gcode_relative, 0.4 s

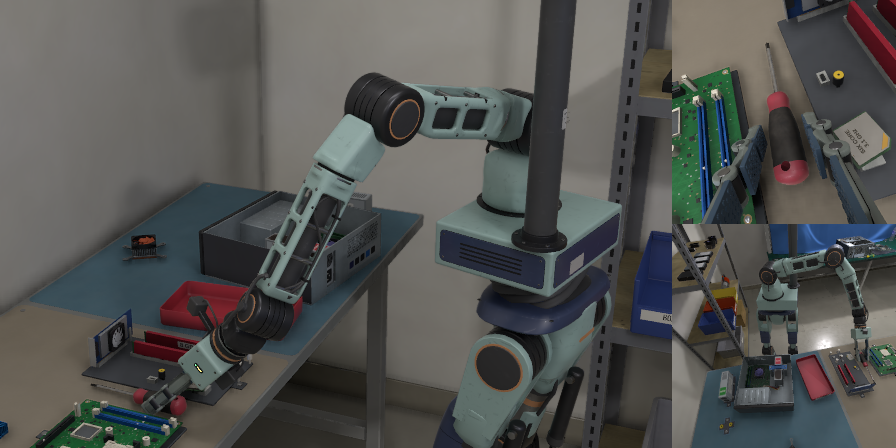R 352 575 24, 69 13 -71, 18 -98 0, 42. Base. Camera -775 1574 945, 56 -73 -38, -79 -61 0

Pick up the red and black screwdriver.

G91 G1 X-1.3 Y-0.7 Z1.4 A0.2 B0.2 C-0.5 S0.9
